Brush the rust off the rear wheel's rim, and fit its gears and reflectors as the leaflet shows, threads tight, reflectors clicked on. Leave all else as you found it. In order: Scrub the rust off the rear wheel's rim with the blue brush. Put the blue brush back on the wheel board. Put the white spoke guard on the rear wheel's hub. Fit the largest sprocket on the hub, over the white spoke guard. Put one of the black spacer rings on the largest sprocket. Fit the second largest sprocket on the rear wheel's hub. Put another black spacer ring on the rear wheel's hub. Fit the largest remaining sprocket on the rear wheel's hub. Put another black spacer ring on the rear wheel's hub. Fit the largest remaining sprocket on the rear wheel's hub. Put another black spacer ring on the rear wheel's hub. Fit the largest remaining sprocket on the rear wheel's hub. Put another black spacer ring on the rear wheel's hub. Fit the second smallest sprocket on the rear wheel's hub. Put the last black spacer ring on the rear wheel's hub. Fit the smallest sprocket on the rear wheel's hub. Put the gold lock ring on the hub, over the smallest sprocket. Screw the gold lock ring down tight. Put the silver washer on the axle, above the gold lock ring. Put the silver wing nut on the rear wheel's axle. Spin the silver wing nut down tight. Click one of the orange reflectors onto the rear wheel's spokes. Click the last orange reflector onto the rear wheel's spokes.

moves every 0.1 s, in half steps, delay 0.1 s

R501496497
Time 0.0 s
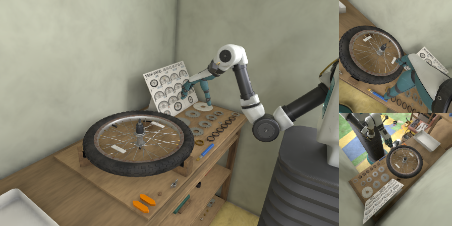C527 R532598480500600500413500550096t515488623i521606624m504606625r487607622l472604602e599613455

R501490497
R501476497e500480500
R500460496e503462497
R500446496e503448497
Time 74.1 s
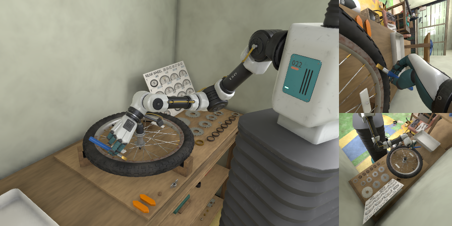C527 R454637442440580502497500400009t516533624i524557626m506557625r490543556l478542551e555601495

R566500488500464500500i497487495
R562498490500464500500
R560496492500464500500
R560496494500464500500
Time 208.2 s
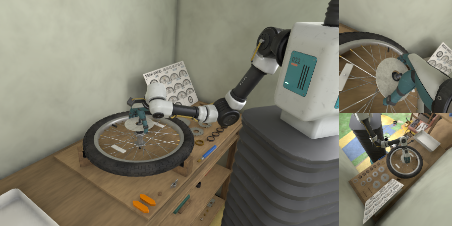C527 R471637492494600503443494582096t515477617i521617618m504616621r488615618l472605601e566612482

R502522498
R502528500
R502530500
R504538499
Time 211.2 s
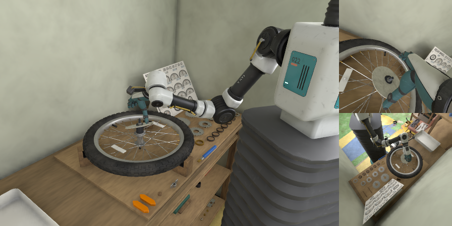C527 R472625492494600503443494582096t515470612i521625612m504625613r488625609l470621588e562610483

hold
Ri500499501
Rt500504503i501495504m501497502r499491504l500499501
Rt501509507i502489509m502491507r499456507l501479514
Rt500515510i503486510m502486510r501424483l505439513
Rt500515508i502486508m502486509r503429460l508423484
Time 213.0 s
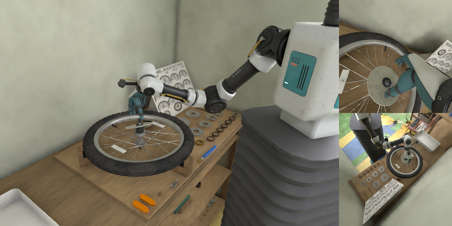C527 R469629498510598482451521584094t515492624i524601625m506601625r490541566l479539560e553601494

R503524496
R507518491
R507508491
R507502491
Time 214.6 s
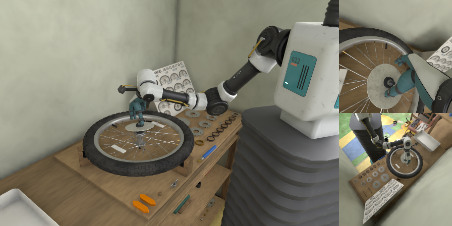C527 R470633497507599489451513586091t515494624i524599625m506600625r490541566l479539560e557606489

R510488485517500510500t500512500i500487500m500488500
R512494482511500505500t500511500i500488500m500488500
R512496482t500512500i500494500m500488500
R511496480500500502500t500505500i500495500m500495500
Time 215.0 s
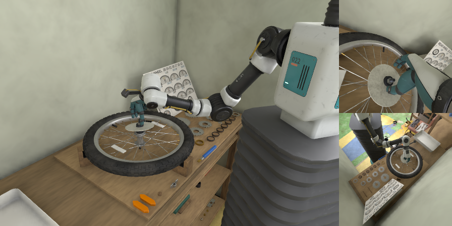C527 R471631495501600499450501587061t515508624i524583625m506585625r490541566l479539560e560609484

R510496483t500503500i500495500m500495500
R509498489502500500500t500503500i500496500
R503498496502500500500t500505500m500496500
R502498498t500503500m500499500
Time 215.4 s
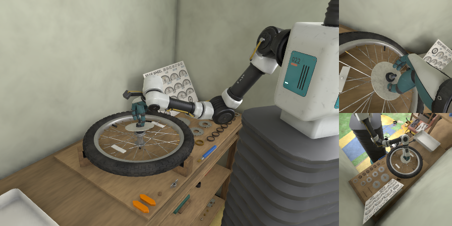C527 R473631492500600500450500587049t515514625i524578625m506578625r490541566l479539560e561610481

Rt500508499i500495500m500496499l500501499
Rt500499500i500499500m500501500l500501500
Ri500501500
Rt500496500
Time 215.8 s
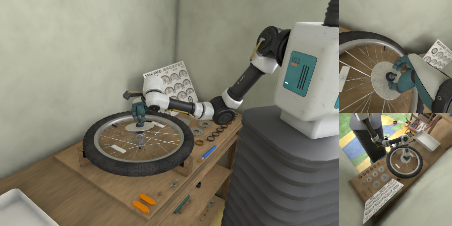C527 R473631492500600500450500587043t515518624i524576625m506577625r490541566l478539559e561610481

Rl501499500
hold
hold
R502498498500508500500
R502500498500514500500
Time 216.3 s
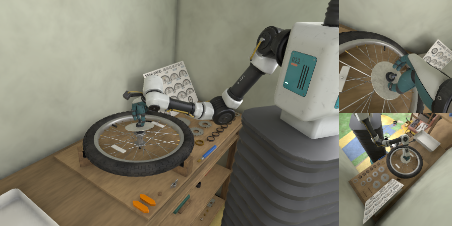C527 R473631492500600500450500587047t515516624i524578625m506578625r490541566l479539560e560610481

R502504498
R502508498
R502510498
R502508498
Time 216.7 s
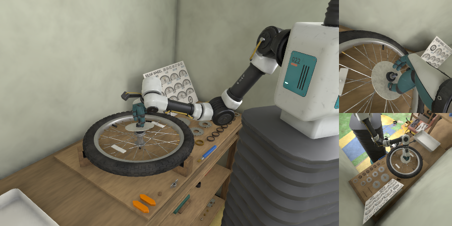C527 R473633492500600500455500590047t515516624i524578625m506578625r490541566l479539560e560610480

R502508500
R502508500
hold
hold
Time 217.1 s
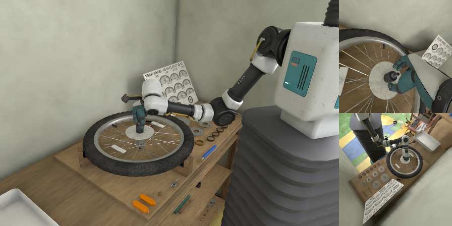C527 R473635492500600500455500590048t515515624i524578625m506578625r490541566l479539560e561610480

hold
R502482498
R502468498
R500454498
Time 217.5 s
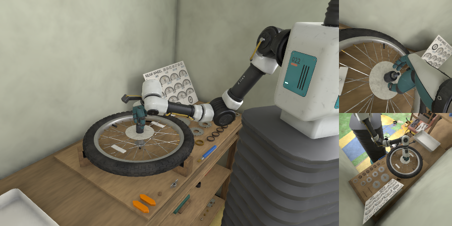C527 R473633492500600500455500589048t515515624i524578625m506578625r490541566l479539560e560610480

R500448498
R502454498
R502466500
R502482500
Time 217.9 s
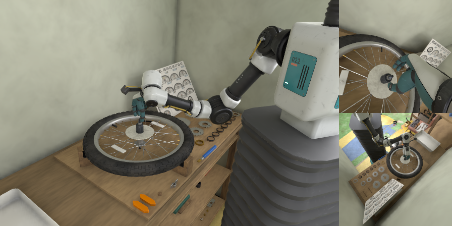C527 R473625492500600500455500589048t515515624i524578625m506578625r490541566l479539560e557608481

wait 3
R502496498
hold
hold
Ri500501500m500499500
Rt500494501i498508501m499490497
Rt500484501i496517501m499472479
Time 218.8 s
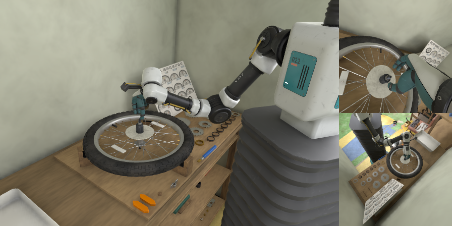C527 R473623492500600500455500589048t515515624i524578625m506577625r490541566l479539560e557608481

Rt500477500i493523499m500470463
Rt500481499m501478460
Rt500487497i495511497m501493474
Rt500494498m501497489
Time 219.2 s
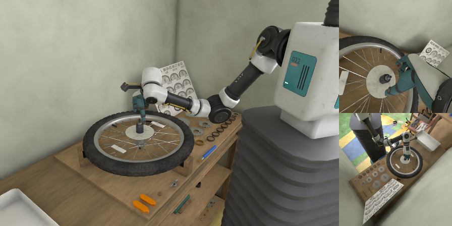C527 R473623492500600500455500589067t515492624i517602625m506545585r490541566l479539560e557608481

Ri499503499m500499494
Rm500499495
Rm500500496
hold
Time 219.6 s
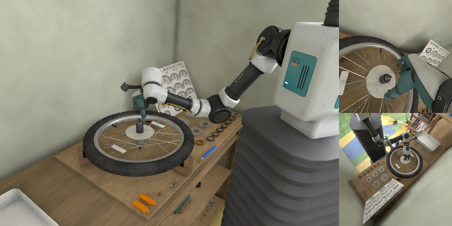C527 R473623492500600500455500589072t515488623i515606623m506543575r490541566l479539560e557608481

hold
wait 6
R502488498t500508502i500492502
R502482498t500516501i500483500
Rt500516498i500484498
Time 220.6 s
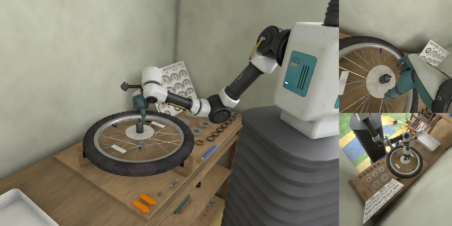C527 R473622492500600500455500589061t515495624i515597625m506543574r490541566l479539560e556608481

R502494498t500512495i500488492
Rt500510489i500489485
Rt501509486i500496492
Rt500505491i500497493 B500500499
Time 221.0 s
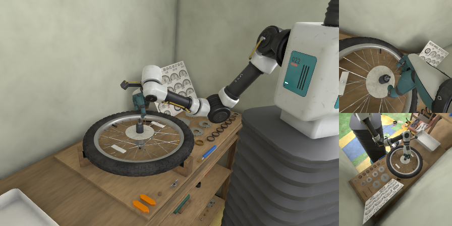C527 R473621492500600500455500589035t515512614i515580612m506543574r490541566l479539560e556608481

Rt500502498i500499498 B500503491
Rt500504501i501493497m500500498r500500499l500501499 B501507474
R504494497t500501500i500499500m500501500r500499500l500501500 B502512457
Rt500505498i500496500m500500499r500500499l500500499 B502515445
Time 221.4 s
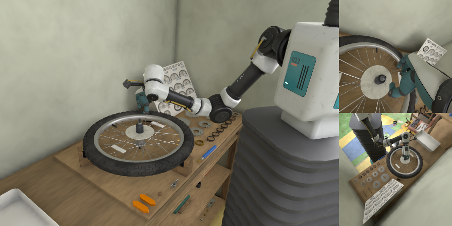C527 R479621499500600500462500592030t516515611i516577610m506544573r490540565l479539559e561608481

Rt500508497i500494499m500500497r500500497l500500497 B502517442
Rt500509498i501492498l501500497 B502515448
Rt501505498i501495498m500500497r500500497 B502511460
Rt500493500i499507500m500500503r500500502l500500502 B501505479
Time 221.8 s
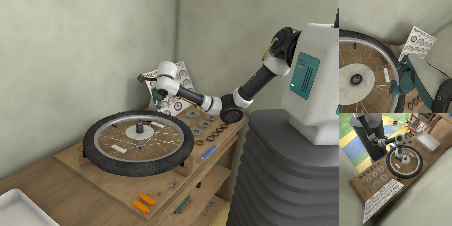C527 R494621511500600500476500597018t516524608i517570609m506544570r490540562l479539556e572608482

Rt500491500i499509500m500500504r500500502l500500502
Rr500501503
Rr500500502l500500502
hold
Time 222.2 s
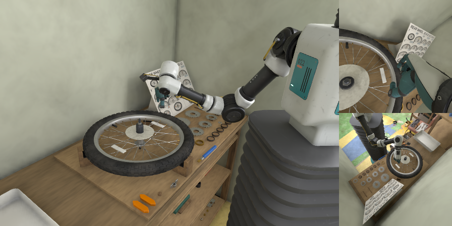C527 R494621513500600500477500597031t516515608i516579609m506544574r490541565l479539559e572608483

hold
hold
hold
hold
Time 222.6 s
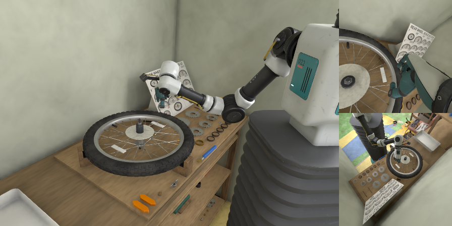C527 R494621512500600500477500597032t516515608i516579609m506544574r490540566l478539560e572608482

hold
hold
R510498515503500501500
R521500537506498500500
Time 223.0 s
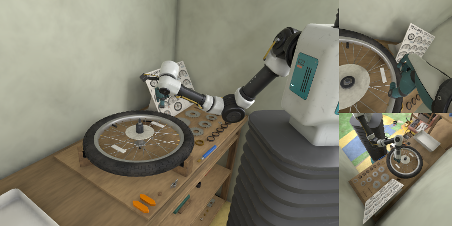C527 R495621514500600501477499597032t516515608i516579609m506544574r490540566l478539560e573608484

R533510562509492501500
R537520580511486500500
R541536589511480500500
R537548586509476501500
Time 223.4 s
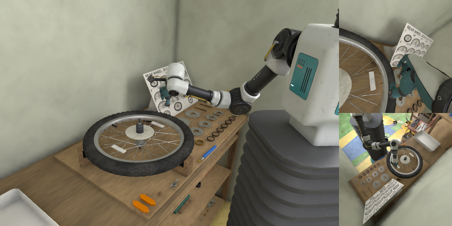C527 R502626530500600508468493595032t516515608i516579609m506544574r490540566l478539560e588603502

R536560578505470502500
R537568569501466502500
R543574561496464500500
R551578555493464498500
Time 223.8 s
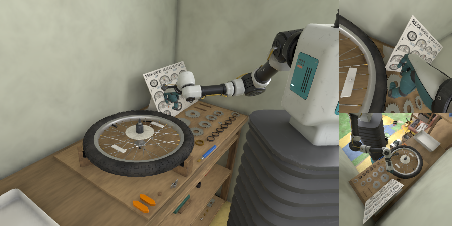C527 R510641546498600508447492584032t516515608i516579609m506544574r490540566l478539560e605587521

R560574550491464499500
R567572545491464499500
R571566539493466498500
R572556532495468498500
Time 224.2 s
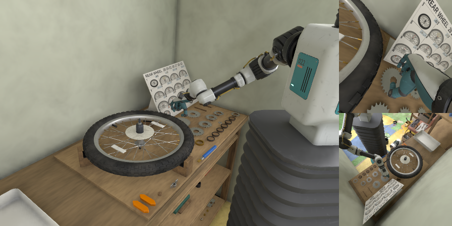C527 R523657556498600502427497568032t516515608i516579609m506544574r490540566l478539560e614572529

R560538522497476497500
R542524514497484497500
R522510507499492498500
hold
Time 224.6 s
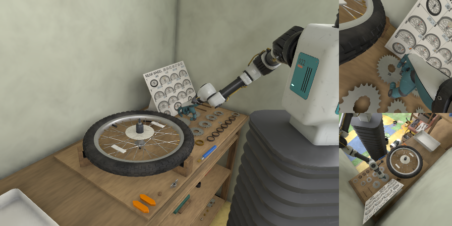C527 R533664559500600500418500558032t516515608i516579609m506544574r490540566l478539560e618569530

hold
hold
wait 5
R499496496
hold
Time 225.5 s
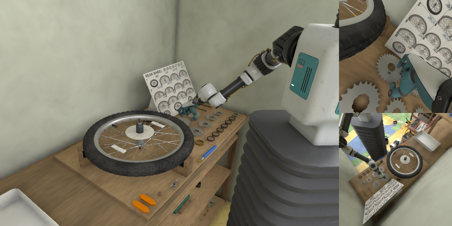C527 R533664559500600500419500558032t516515608i516579609m506544574r490540566l478539560e618569530

hold
hold
R500506496
R500518494
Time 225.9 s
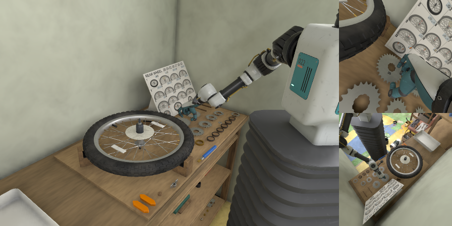C527 R533664559500600500419500558032t516515608i516579609m506544574r490540566l478539560e618570529

R500524494
R500522494
R500520496
R499516496
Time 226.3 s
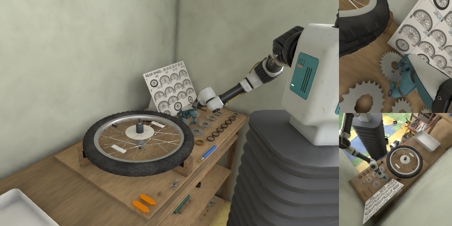C527 R533670558500600500418500558032t516515608i516579609m506544574r490540566l478539560e619579524

R499508498
hold
hold
Rt501504498i501495499
Rt501510498
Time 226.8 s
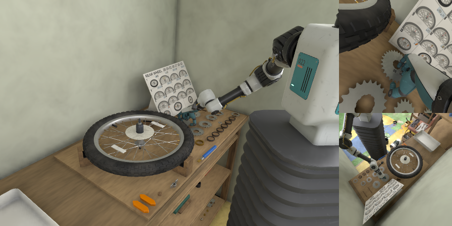C527 R533671559500600500419500558032t516515608i516579609m506544574r490540566l478539560e619581523

Rt501508498
Rt500504500i500495500
Rt499496500i500495500
Rt500497500i500499500
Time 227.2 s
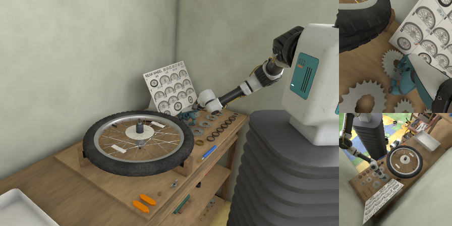C527 R533671559500600500419500558022t516522607i516574608m506544574r490540566l478539560e619581523

Rt500501499i500499499m500500499r500500499l501500499
Ri500499498m500500497r500500497l501500497
Rt501505499i501495499
Rt501505499i501494499m500500497r500500497
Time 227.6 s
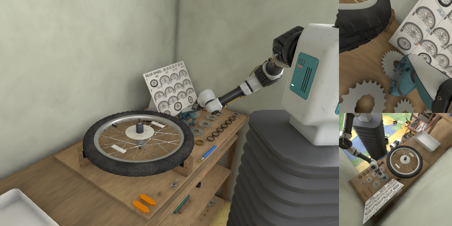C527 R533671559500600500419500558022t516521606i517572607m506544572r490540564l479539558e619581523

Rt500503500i500497500m500500497r500500497l500500498
Rt500503499m500500497l500500498
R501496497m500500497r500501498l500500498
R501488497m500500497r500501498l500501498
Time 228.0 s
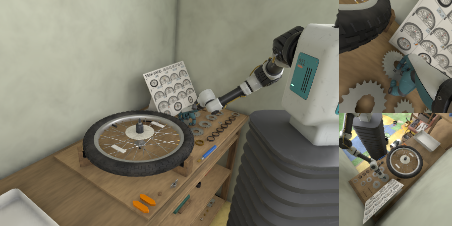C527 R533671558500600500418500558022t517521607i517571607m506544569r490540561l479539555e619581523

R499478498
R497466499t500503499i501496499r500501499
R495456498501500502500t500503499i500496499r500501499
R481450495498502507500t500504499i500497499m500501499r500501499l500501499
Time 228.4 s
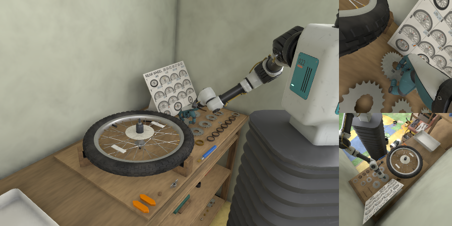C527 R533667559500600500419500558018t517524606i517568607m506544566r490541559l478540554e619573528

R462446491498506511500t500499501i500501501m500500508r500499507l501499506
R447442490499508515500t500499501m500500506r500499504l500499503
R444444487500508517500m500500506l500499503
R465466492i500501500m500500503r500500502l500500502
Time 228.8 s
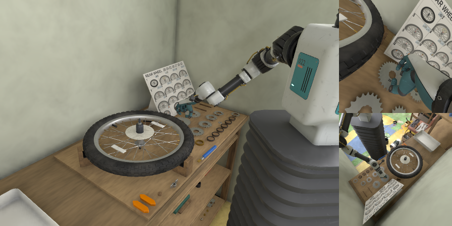C527 R524656557491600500421493561017t517524606i517568608m506544572r490541563l479540557e614565532

R488486496
hold
Rr500500501
R504500500502502499500t499490502i498510501
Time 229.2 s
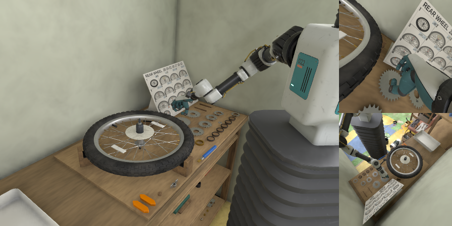C527 R521653557488599500422490562017t517524606i517569607m506544574r490541565l479539559e613565532

R511512506503508497500
R516520507504510494500
R519522504505506492500
R524522501505500490500
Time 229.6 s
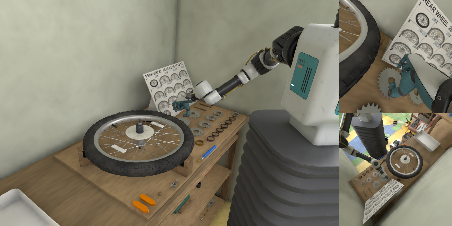C527 R523657558491600503425491566031t516515608i516579609m506544574r490540566l479540559e616571529

R537524501499494487500
R542520499496492489500
R539516500495494491500
R523510500496498495500
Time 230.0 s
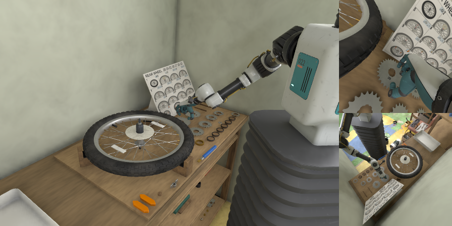C527 R531662559498600502422498563032t516515608i516579609m506544574r490540566l479540559e618570530

R510502498
hold
hold
hold
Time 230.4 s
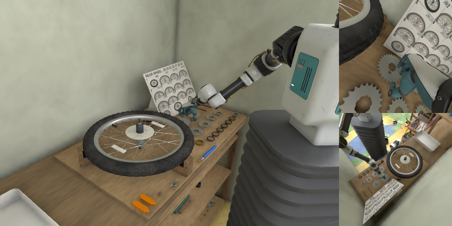C527 R533664559500600500422500563032t516515608i516579609m506544574r490540566l479540559e618570530

hold
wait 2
R499502496500510500500
R497510493500518500500
R496514491500524500500
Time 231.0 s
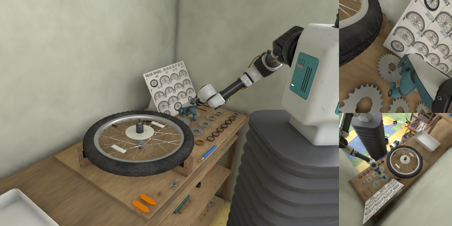C527 R533665559500600500426500568032t516515608i516579609m506544574r490540566l479540559e618573528

R495514491500524500500
R495514493500520500500
R498518494502514499500
R499518496502508499500
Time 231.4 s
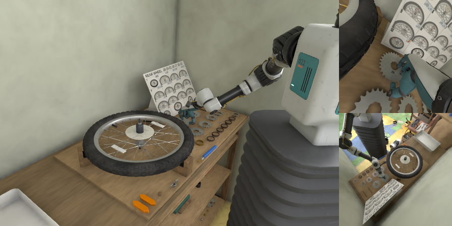C527 R532669557500600500437500578032t516515608i516579609m506544574r490540566l479540559e618583522

R499516496
R499508498
R499502498
R499498498
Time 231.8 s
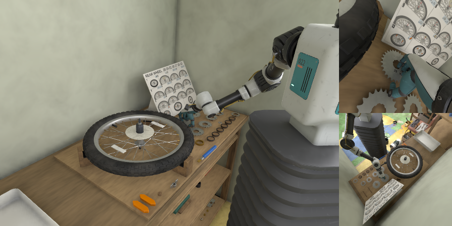C527 R532672557500600500438500578032t516515608i516579609m506544574r490540566l479540559e618587519

Rt501504498i501495499
Rt501510498
Rt501505498
Rt500504500i500495500
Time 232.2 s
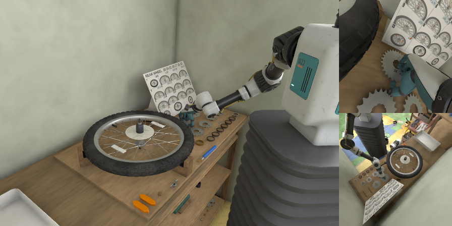C527 R532672557500600500438500578024t517521606i516575608m506544574r490540566l479540559e618587519

Rt499498500i500499500
Rt499501500i500497499m500500499r500500499l500500499
Rt500502499i501497498m500500497r500500497l500500498
Ri501496499
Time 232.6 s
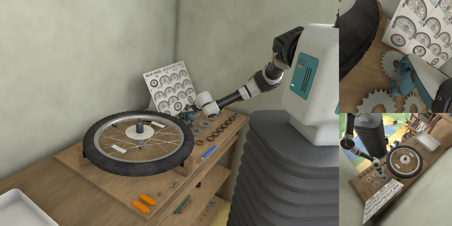C527 R532672557500600500438500578023t516520606i517573607m506544573r490540565l478540559e618587519

Rt501503499m500500497r500500497l501500497
R499490498t500504499i500495499m500500497r500500497
R501484497m500500497l500501498
R501476497m500500497r500501498l500501498
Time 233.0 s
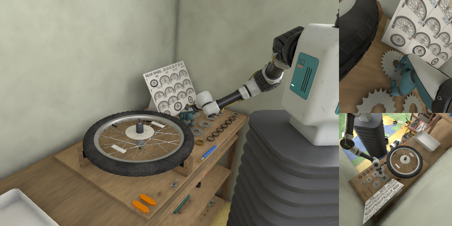C527 R532670557500600500438500578023t516520606i516573608m506544569r490540561l479540556e618585521

R499470498
R497462499t500505499i501494498m500500497r499501498l500500498
R499460498t500504499i501495498m500500497r499501498l500501498
R499460498t500505499i501494498r500501497
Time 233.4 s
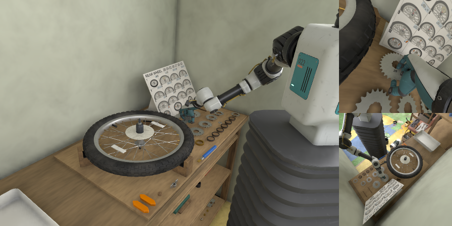C527 R532664557500600500438500578023t516521606i516573608m506544566r490542559l478541553e618576526

R499464498i501493498m500501498r500501498l500501498
R499476498t500506499m500501498r500501498
hold
Ri501493497
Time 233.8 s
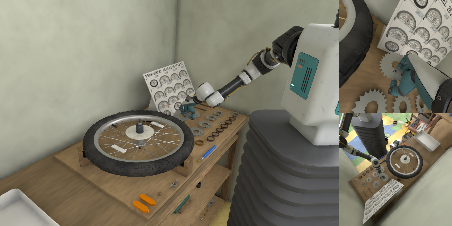C527 R532660557500600500438500578023t516521606i516573608m506545563r490543556l478542551e616568531

hold
R497494497
R485482499501500504500
R470468501504502509500
R453454501506502515500
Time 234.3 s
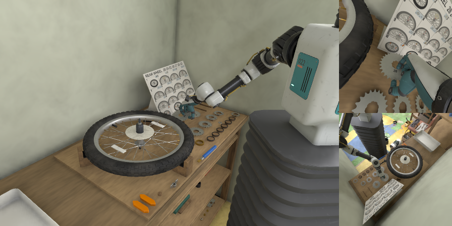C527 R530658558498600501438498578023t516521607i516573608m506545563r490543556l478542551e615566532

R443446496506502517500
R436442484505502519500
R438444472505502519500
R442446460505500519500
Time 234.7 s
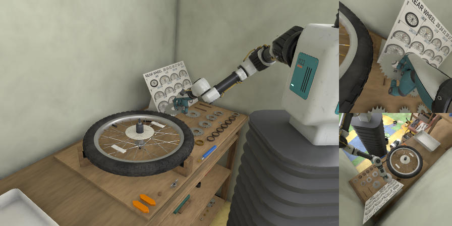C527 R517647556485599505440487579023t516521607i516573608m506545563r490543556l478542551e611566532

R447450452503498520500
R451456444503498518500
R453460439500498517500
R456462431499498515500
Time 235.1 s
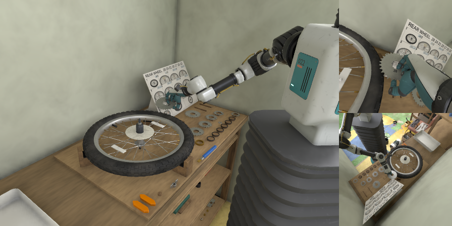C527 R506638546472596507442478578023t516521607i516573608m506545563r490543556l478542551e611576528

R459464426499496513500
R462466424498496511500
R465468426498494511500
R467470425497494510500
